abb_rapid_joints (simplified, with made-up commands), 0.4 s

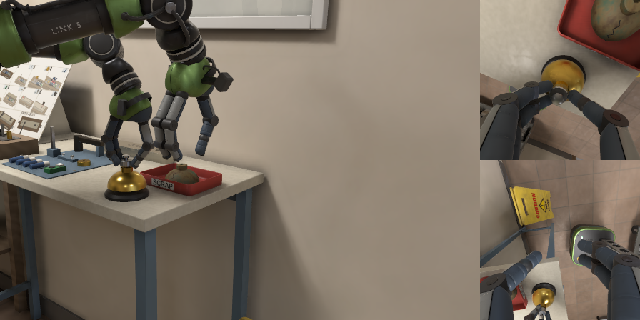R joints 27 -3 110 20 -77 146, 456 -372 1036, -7 0 -100, -99 -14 7, 50, tips 0 -34 145, 12 33 146, -12 33 147. L joints -37 18 72 16 -59 151, 497 -117 961, -5 10 -99, 47 -88 -11, 20, tips 0 19 146, 12 -19 147, -12 -17 147. Torso joints 836. Base. Camera 12 -927 1196, 70 68 -24, 70 -71 4
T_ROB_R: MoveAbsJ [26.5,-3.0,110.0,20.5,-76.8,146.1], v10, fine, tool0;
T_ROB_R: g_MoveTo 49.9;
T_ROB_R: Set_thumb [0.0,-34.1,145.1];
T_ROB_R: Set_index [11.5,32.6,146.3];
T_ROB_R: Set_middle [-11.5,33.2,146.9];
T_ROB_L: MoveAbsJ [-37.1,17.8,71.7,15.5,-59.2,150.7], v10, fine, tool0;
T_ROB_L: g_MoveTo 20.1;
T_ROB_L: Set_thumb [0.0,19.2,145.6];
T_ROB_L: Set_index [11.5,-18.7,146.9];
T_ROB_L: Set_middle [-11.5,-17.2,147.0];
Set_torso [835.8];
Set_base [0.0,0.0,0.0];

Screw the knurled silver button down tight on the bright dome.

T_ROB_R: MoveAbsJ [26.5,-3.0,109.9,20.5,-76.8,146.1], v10, fine, tool0;
T_ROB_R: Set_thumb [0.0,-34.4,145.2];
T_ROB_R: Set_index [11.5,32.7,146.3];
T_ROB_R: Set_middle [-11.5,33.3,146.8];
T_ROB_L: MoveAbsJ [-34.7,22.5,64.2,32.4,-76.8,104.7], v200, fine, tool0;
T_ROB_L: g_MoveTo 0.4;
T_ROB_L: Set_thumb [0.0,-5.8,133.2];
T_ROB_L: Set_index [11.5,4.8,137.6];
T_ROB_L: Set_middle [-11.5,2.1,138.3];
Set_base [0.0,0.1,0.0];
